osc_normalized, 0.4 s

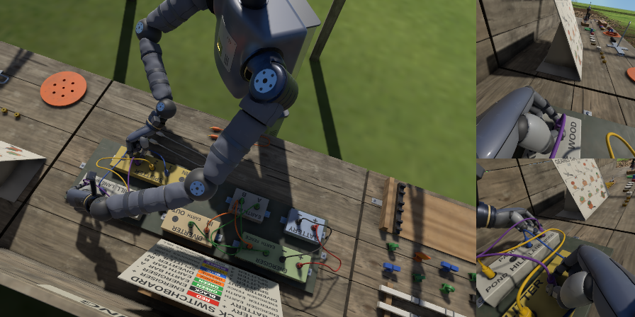R 486 96 76, 26 67 -69, 94 -35 1, 0, tips 16 39 124, 16 61 127, 7 45 63, -10 43 56, -22 42 51. L 678 137 75, -13 -66 -74, -98 17 2, 2, tips 15 -35 124, 16 -57 125, 6 -45 62, -11 -43 56, -22 -42 51. Base. Camera 378 626 1081, -23 -37 -90, -93 36 9

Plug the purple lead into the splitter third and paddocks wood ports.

[0.000, 0.000, 0.000, 0.000, 0.000, 0.000, 0.78, -0.032, -0.302, 0.126, -0.052, 0.299, 0.137, -0.001, -0.007, 0.041, 0.002, -0.022, 0.059, 0.003, -0.014, 0.033, 0.000, 0.000, 0.000, -0.004, -0.005, -0.010, 0.88, -0.038, 0.232, 0.107, -0.049, -0.235, 0.123, 0.000, 0.000, 0.000, 0.000, 0.000, 0.000, 0.000, 0.000, 0.000, 0.000, 0.000, 0.000]
